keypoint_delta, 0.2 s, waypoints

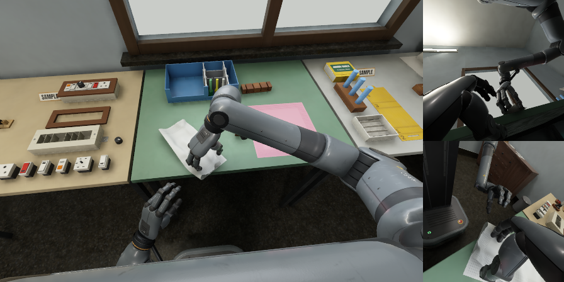R -11 559 312, 15 98 9, -84 18 -51, 64, tips 17 6 124, 27 87 124, 6 87 124, -13 40 66. L -108 582 194, 57 15 81, 3 98 -20, 64, tips 17 -6 123, 27 -87 124, 6 -87 124, -13 -40 67. Base. Camera 1362, 0 82 57, 100 0 0

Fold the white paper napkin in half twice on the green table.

R503506503508498504501502500t500500500i500500500m500502500r500500500 L500500501500496500500505499t500500500i500500500r500500500 B500500500
